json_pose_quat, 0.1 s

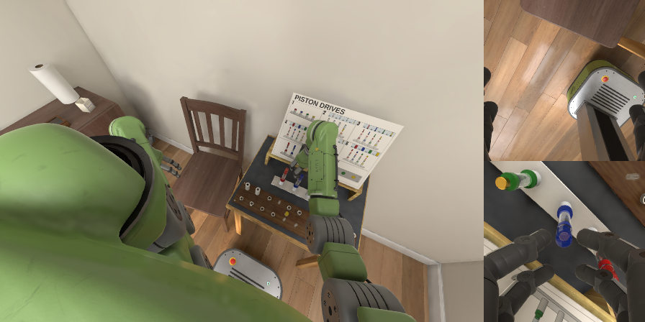R 561 -14 144, 0 0 -100, -70 71 0, 22, tips 19 -19 147, 18 19 146, -18 18 146, -18 -18 146. L 259 504 185, 0 0 -100, 51 -86 0, 126, tips 18 74 147, 18 -74 147, -18 -74 147, -18 74 147. Base. Camera 95 35 824, 49 26 -84, 47 -88 0
{"right": {"position": [0.561, -0.014, 0.144], "rotation": [0.001, 0.380, -0.925, 0.002], "gripper": 0.022, "thumb": [0.019, -0.019, 0.147], "index": [0.018, 0.019, 0.146], "middle": [-0.018, 0.018, 0.146], "ring": [-0.018, -0.018, 0.146]}, "left": {"position": [0.259, 0.504, 0.185], "rotation": [0.001, 0.965, 0.263, 0.001], "gripper": 0.126, "thumb": [0.018, 0.074, 0.147], "index": [0.018, -0.074, 0.147], "middle": [-0.018, -0.074, 0.147], "ring": [-0.018, 0.074, 0.147]}, "base": [0.000, 0.000, 0.000]}

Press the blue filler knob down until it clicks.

{"right": {"position": [0.562, -0.013, 0.154], "gripper": 0.012, "thumb": [0.019, -0.013, 0.147], "index": [0.018, 0.015, 0.147], "middle": [-0.018, 0.014, 0.146], "ring": [-0.018, -0.014, 0.146]}}
